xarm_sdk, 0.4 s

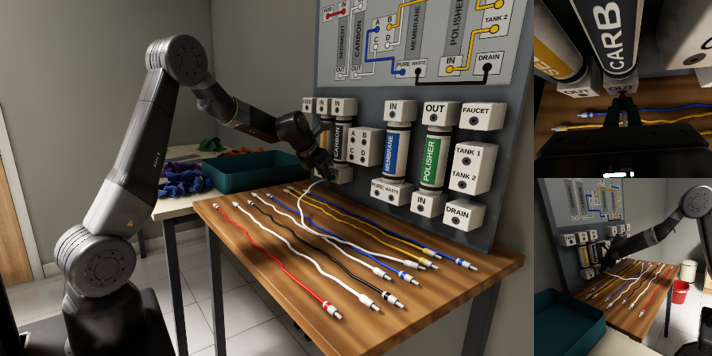R 738 101 890, 63 0 -78, 0 -100 0, 12. Base. Camera 96 -628 1171, 47 83 -29, 87 -50 -1
arm.set_servo_cartesian([738.2, 100.7, 890.5, -179.9, -38.9, 0.1])
arm.set_gripper_position(93)
base.move(0.0, 0.0, 0.0)

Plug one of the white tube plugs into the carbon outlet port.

arm.set_servo_cartesian([756.1, 100.0, 890.5, -180.1, -39.9, 0.3])
arm.set_gripper_position(0)
base.move(-0.3, 0.0, 0.0)
